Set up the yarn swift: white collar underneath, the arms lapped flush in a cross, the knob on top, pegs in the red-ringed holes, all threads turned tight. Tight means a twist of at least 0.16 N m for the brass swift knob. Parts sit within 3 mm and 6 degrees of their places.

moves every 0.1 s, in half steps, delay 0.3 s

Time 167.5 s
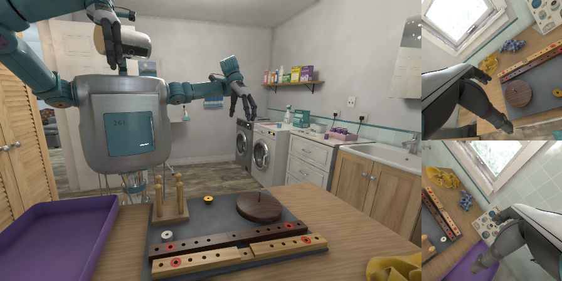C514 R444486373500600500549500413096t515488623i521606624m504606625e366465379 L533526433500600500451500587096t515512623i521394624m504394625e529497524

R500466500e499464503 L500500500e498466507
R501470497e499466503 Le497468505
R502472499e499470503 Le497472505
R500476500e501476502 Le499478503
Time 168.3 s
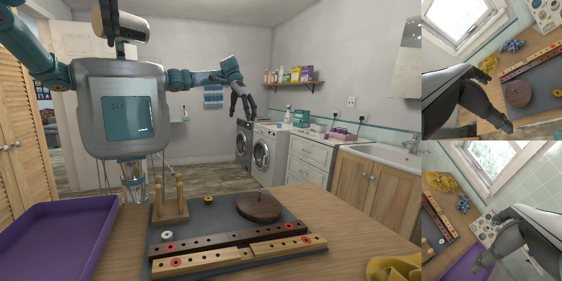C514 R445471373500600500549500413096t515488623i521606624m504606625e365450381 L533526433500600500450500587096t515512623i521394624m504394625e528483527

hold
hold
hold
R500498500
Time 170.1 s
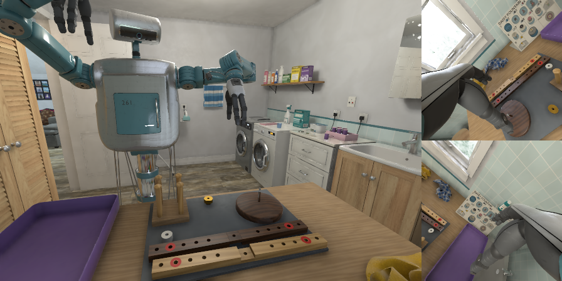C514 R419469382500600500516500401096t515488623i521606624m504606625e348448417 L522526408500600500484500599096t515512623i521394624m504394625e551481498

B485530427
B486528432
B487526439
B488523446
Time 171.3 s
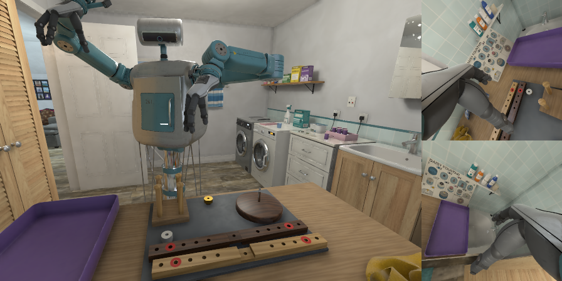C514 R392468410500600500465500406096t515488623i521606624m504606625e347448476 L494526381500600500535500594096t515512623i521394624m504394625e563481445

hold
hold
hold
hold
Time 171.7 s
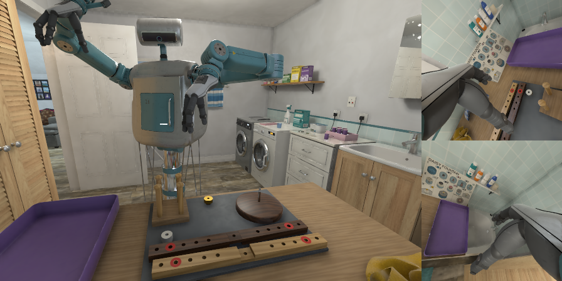C514 R391468410500600500465500406096t515488623i521606624m504606625e347448476 L494526381500600500535500594096t515512623i521394624m504394625e563481445

hold
Le501508497
hold
Re500498500 Le499516498
hold
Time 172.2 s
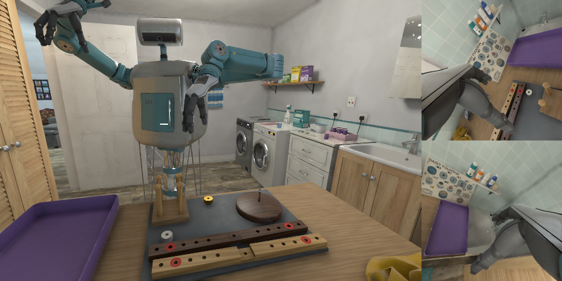C514 R391468410500600500465500406096t515488623i521606624m504606625e347448476 L494526381500600500535500594096t515512623i521394624m504394625e563481445

Re500498500 Le499516498
hold
Re500500500 Le499516498
hold
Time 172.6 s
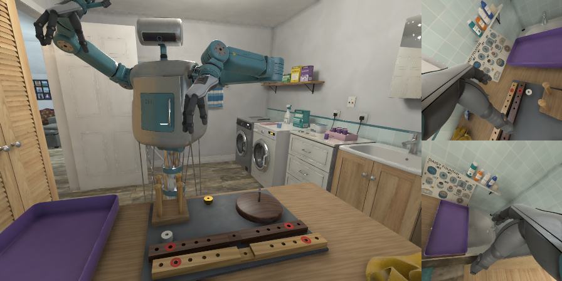C514 R391468410500600500465500406096t515488623i521606624m504606625e347447476 L494526381500600500535500594096t515512623i521394624m504394625e563483445

Re500500500 Le499518498
hold
Re500500500 Le497520497
hold
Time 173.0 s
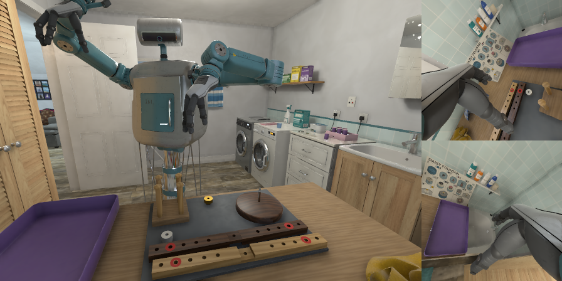C514 R391468410500600500465500406096t515488623i521606624m504606625e347447476 L494526381500600500535500594096t515512623i521394624m504394625e563486445

Le497520499
Le497526499
Le492532494
Le495532497
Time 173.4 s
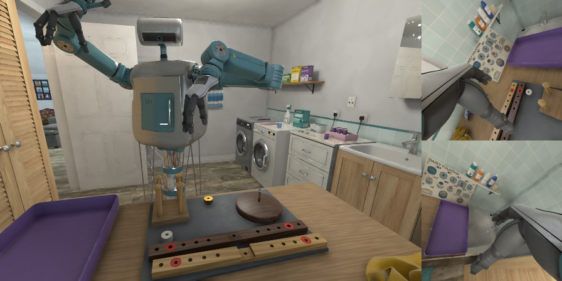C514 R391468410500600500465500406096t515488623i521606624m504606625e347447476 L494526381500600500535500594096t515512623i521394624m504394625e562490444

Le492538496
Le485548492
Le480554490
Le474560489
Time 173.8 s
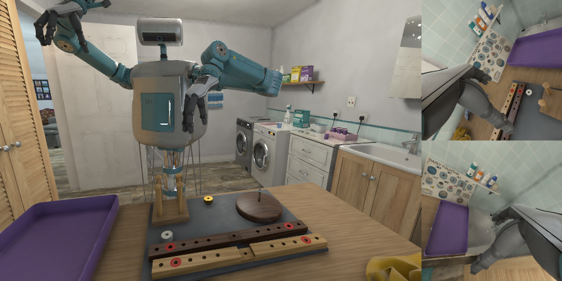C514 R391468410500600500465500406096t515488623i521606624m504606625e347447476 L494526381500600500535500594096t515512623i521394624m504394625e561496444

Le465568488
Le456574487
Le449574485
Le441570485
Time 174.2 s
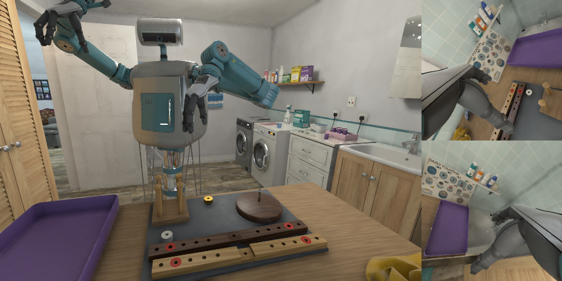C514 R391468410500600500465500406096t515488623i521606624m504606625e347448476 L494526381500600500535500594096t515512623i521394624m504394625e558507442

Le441560487
hold
hold
hold
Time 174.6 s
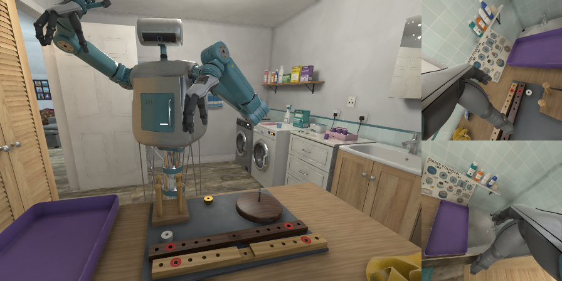C514 R391468410500600500465500406096t515488623i521606624m504606625e347448476 L494526381499600500535500594096t515512623i521394624m504394625e547522439

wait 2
Li501500500m501500500
Li502500500
Lm502500500
Li502500500
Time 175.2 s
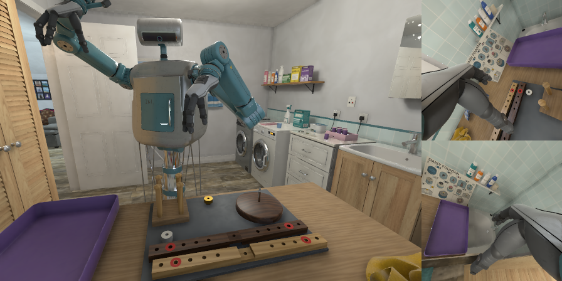C514 R391468410500600500465500406096t515488623i521606624m504606625e347447476 L494526381500600500535500594096t515512623i522394624m505394625e543526438

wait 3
L497512497500504500500t500498501i500505501m500502500e508498506
L492526494500510500500t500493501i500511501m500508500e516496512
L486550488500518500500t500488501i500514501m500512500e512508517
L478570482500526500500t500487501i500512500m500512500
L473584479500534500500t500489501i500511500m500512500
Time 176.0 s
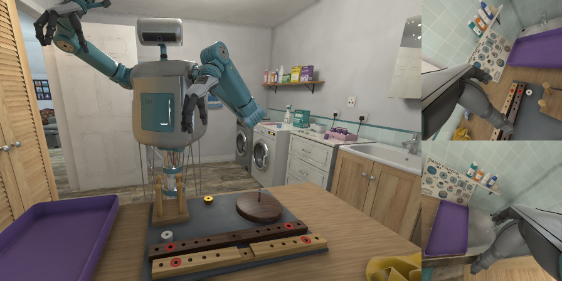C514 R391468410500600500465500406096t515488623i521606624m504606625e347447476 L494526381500600500536500593096t515512623i524396625m506394625e544526439

L472590477500536500500i500511500m500512500
L472594477498536501500t500497498i500511500m500512500
L472594477498536501500t500494499i500511500m500512500
L470594478500536500500t500491499i500505500m500512500
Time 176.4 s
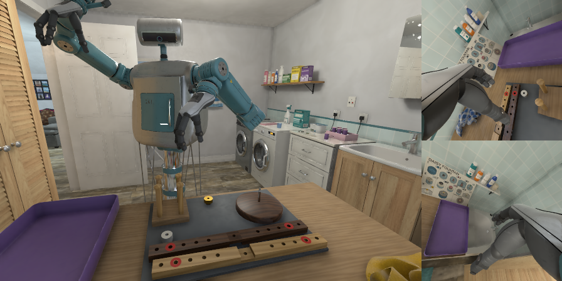C514 R391468410500600500465500406096t515488623i521606624m504606625e347448476 L490540378500600501552499585073t515497626i524412626m506408625e544529442

L470594478500536500500t500490500i500505500m500505500
L471594475498536501500t500489500m500505500
L472594477498536501500t500496500i500504499
L472594477500536500500t501485498i499510498m500510498
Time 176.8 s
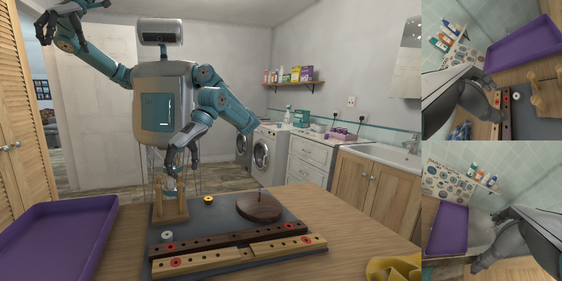C514 R391468410500600500465500406096t515488623i521606624m504606625e347448476 L484560373500600500572499569053t515491624i524424626m506423625e540534443

L472592477500536500500t500498500i500501500m500501500
L474588479498536501500t500493499i500502500m500502499
L478580482498532501500t499503501i501495501m500496501
L486560488498522501500
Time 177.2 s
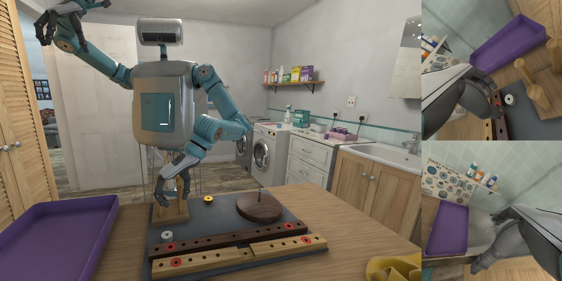C514 R391468410500600500465500406096t515488623i521606624m504606625e347448476 L478577369500600500586500550041t515483624i524428625m506427625e531538440

L492538494499514498500
L497518499499508498500i500499500
hold
hold
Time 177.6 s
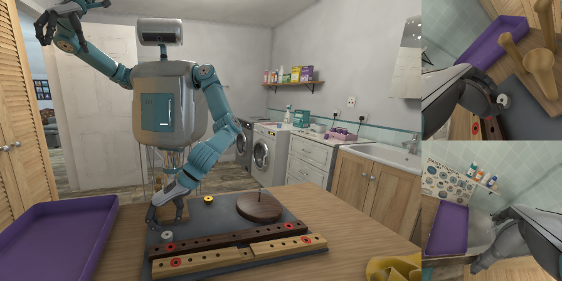C514 R391468410500600500465500406096t515488623i521606624m504606625e347448476 L473596364499600500596501527035t515478624i524428625m506428625e519538434

L502500499
hold
L502506499
L502516499
L500526500
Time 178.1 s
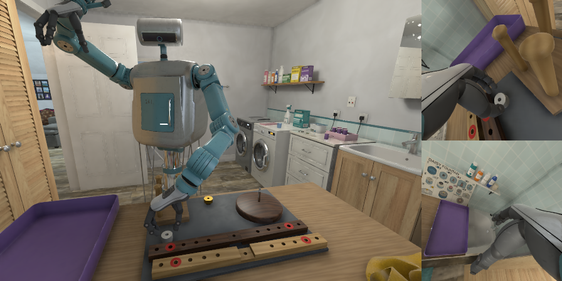C514 R391468410500600500465500406096t515488623i521606624m504606625e347448476 L472598364500600500597500524037t515480625i524427625m506428625e517538433

L500528500
L500522500
hold
L500502500
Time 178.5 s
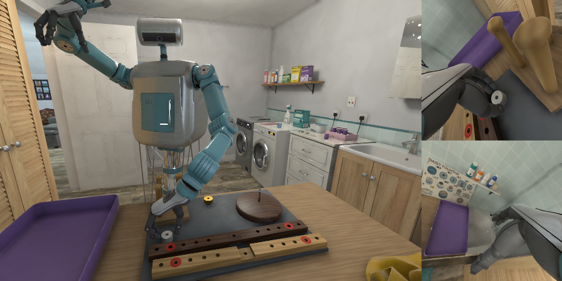C514 R391468410500600500465500406096t515488623i521606624m504606625e347448476 L473602364500600500597500524037t515480625i524427625m506428625e516538433

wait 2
L500502500t500494500i500505500m500505500
hold
L499502498t500494500m500505500
Lt500495500i500505500m500505500
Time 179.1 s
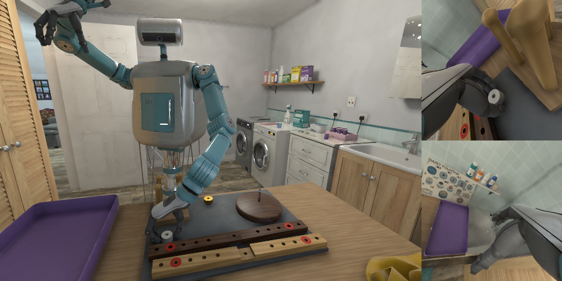C514 R391468410500600500465500406096t515488623i521606624m504606625e347448476 L473604364500600500597500524037t515480625i524427625m506428625e515538432

Lt500500499i500505500m501500500
Lt500498499i500501500m500501499
Lt501489497i499502499m500504498
L503498501500498500500t502481495i499505498m499508497
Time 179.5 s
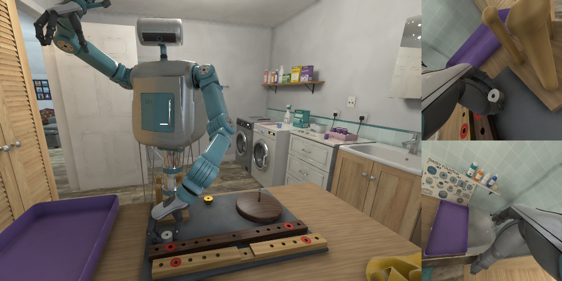C514 R391468410500600500465500406096t515488623i521606624m504606625e347448476 L472605364500600500597500524027t515475625i524433626m506433626e514538432

L505488503500496500500t502483496m500507498
L515476508500494500500i499507498
L545468522500486500500m500508497
L573466538500476500500t501485496i499508498
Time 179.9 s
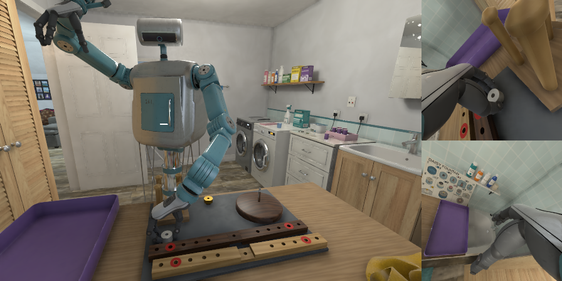C514 R391468410500600500465500406096t515488623i521606624m504606625e347448476 L473604364500600500597500525025t515473624i524433625m506433625e514538432

L592466547500470500500t501484496m499509497
L598468551501468502500t501482495i499509498m500510497
L598470551501468502500t501480494i498510497m500511496
L596470552500468500500e582480581
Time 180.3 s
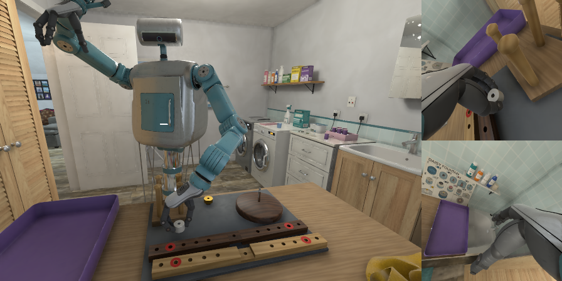C514 R391469410500600500465500406096t515488623i521606624m504606625e347448476 L484598369501600500593500537025t515473624i524433625m506433625e527540440

L598470551500468500500
L598472553500468500500t502480494
L600474552502468499500
L600476552502468499500
